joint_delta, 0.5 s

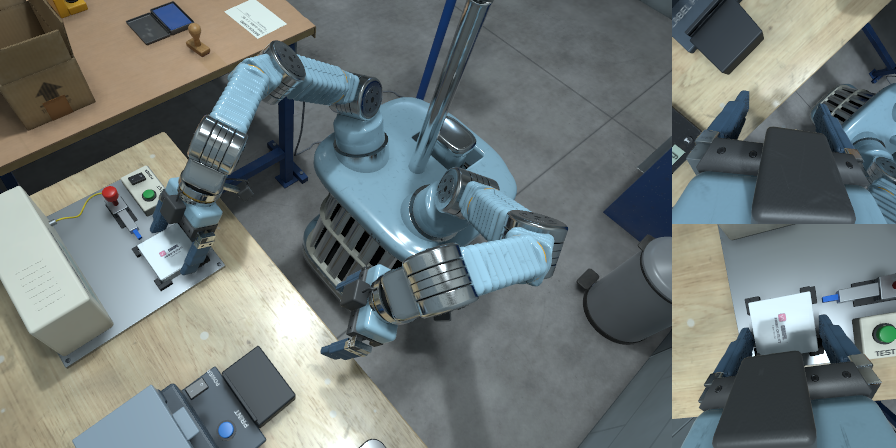R joints -13 50 46 48 -70 82 42, 684 -4 31, 53 0 -85, 0 -100 0, 94. L joints 41 34 81 56 -41 99 -35, 560 293 94, 27 -35 -90, -80 -60 0, 94. Torso joints 254. Camera 768 439 775, -39 -35 -85, -76 64 9

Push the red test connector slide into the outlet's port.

R471494496447507538470500 L500500500500500500500501
